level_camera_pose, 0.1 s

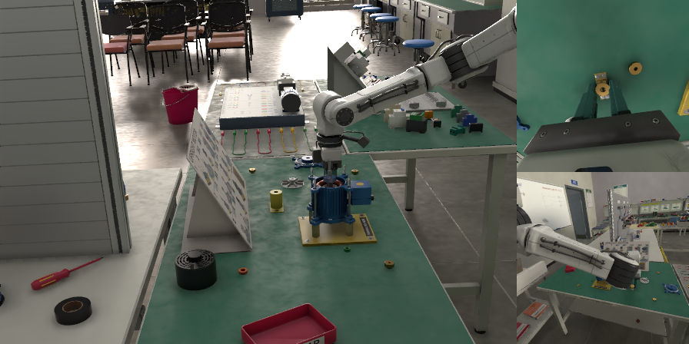R 163 614 1464, 0 100 0, 1 0 -100, 25. Base. Camera 1369, -2 36 93, 100 5 0
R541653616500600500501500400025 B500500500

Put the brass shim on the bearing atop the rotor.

R541649614500600500501500400000
